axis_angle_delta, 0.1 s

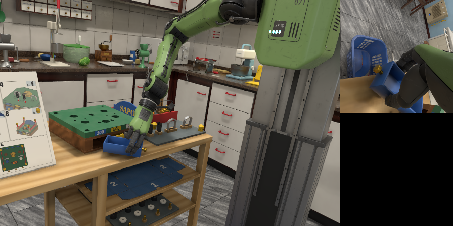R 252 -390 840, 16 -36 -92, 76 64 -12, 52, tips 15 14 125, 24 81 125, 6 81 125, -10 43 56. Base. Camera 843 248 1225, -74 -61 -28, -66 75 12

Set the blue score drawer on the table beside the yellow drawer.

position: 0.1 0.1 1.7; rotation: -0.55 0.81 -0.19 5.2; gripper: 3.7; thumb: 0.3 3.8 -1.1; index: -0.2 -2.1 -0.4; middle: -0.1 -2.0 -0.6; ring: 0.0 -0.1 0.0
base: 0.0 0.0 0.0
